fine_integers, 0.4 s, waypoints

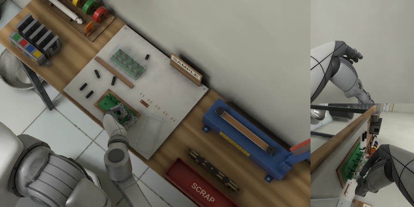R 412 -226 44, 82 -20 -53, 24 97 0, 0, tips 18 39 122, 19 61 124, 7 47 73, -11 45 65. L 442 54 699, 36 -89 -28, -91 -26 -33, 104, tips 9 10 133, 25 -112 135, 7 -113 135, -11 -113 131. Camera -13 -516 1665, 29 13 -95, 44 -90 1
41186,-22582,4426,2534,21234,-1452,0,1779,3922,12223,1890,6085,12420,653,4741,7263,-1067,4523,6473,44211,5419,69869,15718,-15220,14976,10370,877,987,13310,2492,-11248,13484,651,-11252,13532,-1136,-11321,13130

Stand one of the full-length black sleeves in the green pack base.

41188,-22590,4429,2535,21231,-1452,418,1725,3643,12224,1802,6539,12398,651,4701,7577,-1067,4423,6873,44198,5398,69872,15711,-15222,14987,10370,877,987,13310,2492,-11248,13484,651,-11251,13532,-1136,-11321,13130
